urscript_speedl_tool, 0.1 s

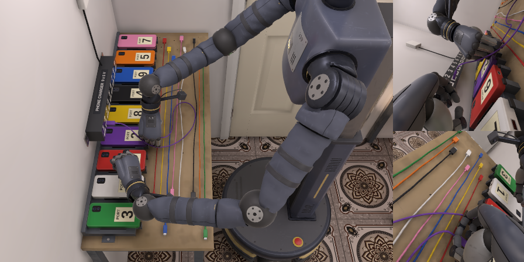R -139 1124 761, -5 97 23, 0 23 -97, 0, tips 20 38 106, 20 50 108, 6 44 70, -10 41 63, -22 39 57. L -244 1063 616, -63 64 44, -5 53 -84, 1, tips 17 -35 106, 18 -58 108, 6 -43 74, -10 -40 66, -21 -39 59. Base. Camera 1144, 0 82 58, 100 0 0

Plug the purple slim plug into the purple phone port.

speedl(in_tool([-0.004, 0.003, -0.003, -0.63, 0.01, 0.07]), a=5) # right
rq_move(254) # right
set_thumb([0.000, 0.000, 0.000]) # right
set_index([0.000, 0.000, 0.000]) # right
set_middle([0.000, 0.000, 0.000]) # right
set_ring([0.000, 0.000, 0.000]) # right
set_little([0.000, 0.000, 0.000]) # right
speedl(in_tool([0.000, 0.000, 0.000, 0.00, 0.00, 0.00]), a=5) # left
rq_move(254) # left
set_thumb([0.000, 0.000, 0.000]) # left
set_index([0.000, 0.000, 0.000]) # left
set_middle([0.000, 0.000, 0.000]) # left
set_ring([0.000, 0.000, 0.000]) # left
set_little([0.000, 0.000, 0.000]) # left
set_base([0.000, 0.000, 0.00])
